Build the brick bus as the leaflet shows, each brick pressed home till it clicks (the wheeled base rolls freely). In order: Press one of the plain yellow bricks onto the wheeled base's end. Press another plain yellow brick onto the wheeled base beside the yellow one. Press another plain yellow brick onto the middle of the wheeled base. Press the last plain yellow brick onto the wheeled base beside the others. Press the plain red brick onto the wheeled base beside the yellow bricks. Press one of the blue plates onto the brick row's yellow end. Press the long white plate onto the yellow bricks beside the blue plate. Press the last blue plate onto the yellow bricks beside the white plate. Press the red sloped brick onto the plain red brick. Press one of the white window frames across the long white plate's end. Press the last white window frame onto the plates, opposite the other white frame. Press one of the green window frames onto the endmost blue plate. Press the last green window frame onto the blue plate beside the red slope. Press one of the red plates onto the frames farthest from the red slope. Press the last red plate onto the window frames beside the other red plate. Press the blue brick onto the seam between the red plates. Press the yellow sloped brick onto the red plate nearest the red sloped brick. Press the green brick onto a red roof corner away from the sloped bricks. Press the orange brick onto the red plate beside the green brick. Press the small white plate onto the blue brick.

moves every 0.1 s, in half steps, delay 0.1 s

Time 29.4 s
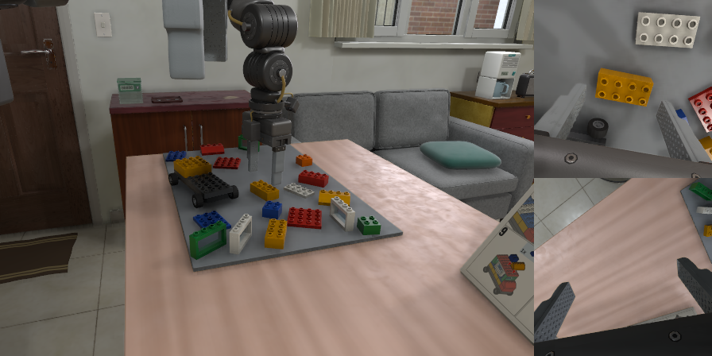C523 R489508325500600500500500600110e449407280 L500575435499600500559501419076e462477473

hold
hold
hold
L500522500500496500500
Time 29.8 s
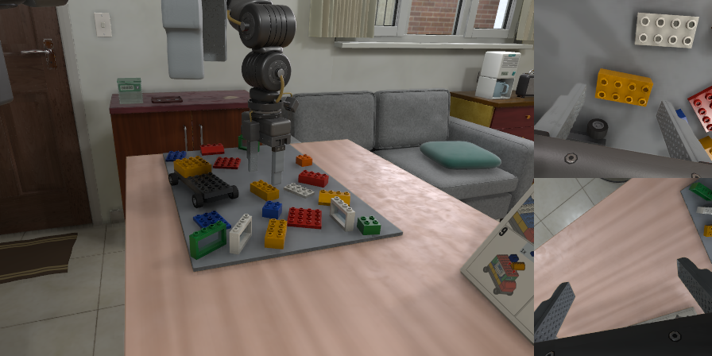C523 R489508325500600500500500600110e449407280 L499575436500600500559500419076e462477473

L501544501500494500500
L501546501
L501530501500498500475
L500514500
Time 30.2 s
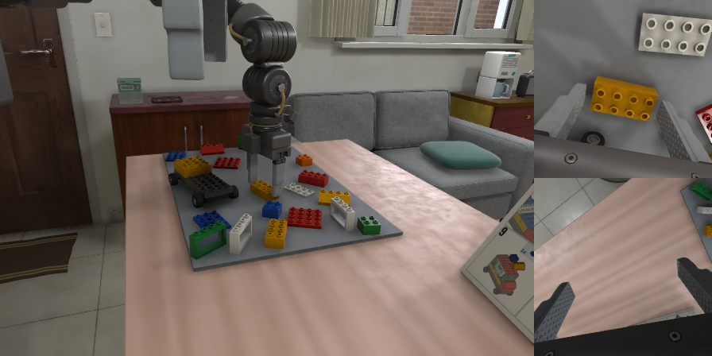C523 R489508325500600500500500600110e449407280 L500584436500600500562500421074e463482472

hold
hold
hold
hold
L500498500
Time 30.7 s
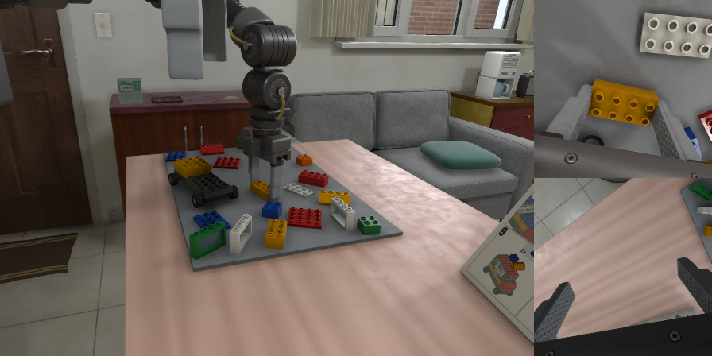C523 R489508325500600500500500600110e449407280 L500584436500600500562500421062e463483472

L496486501500496500500e497486503
L489470500500488500500
L479446501500474500500
L469430502500460500500
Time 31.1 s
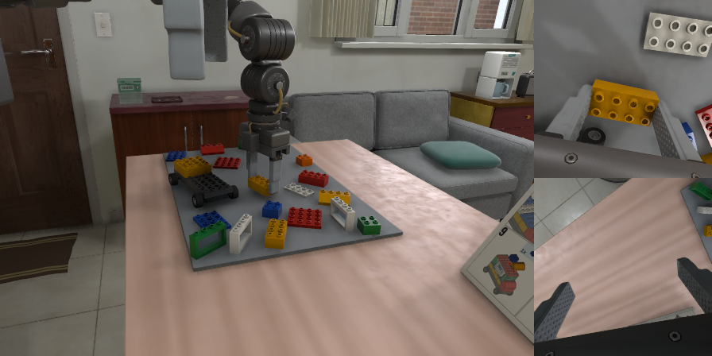C523 R489508325500600500500500600110e449407280 L498578436500600500569500427062e461479474

L459434503500446500500
L449452504500436503500
L443476504500430503500e472488523
L443490504499426501500
